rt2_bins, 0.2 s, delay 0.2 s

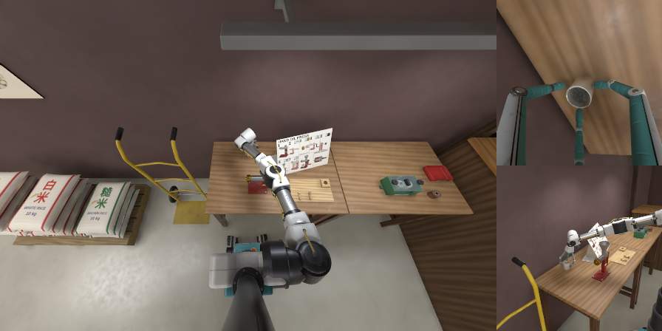R 813 -33 53, 30 0 -95, -50 85 -16, 68, tips 0 -39 199, 35 21 199, -35 20 199. Base. Camera 47 -6 1165, 48 -2 -88, -4 -100 0

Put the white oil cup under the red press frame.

0 128 128 128 128 128 128 176 128 130 128 126 127 128 130 127 128 128 128 128
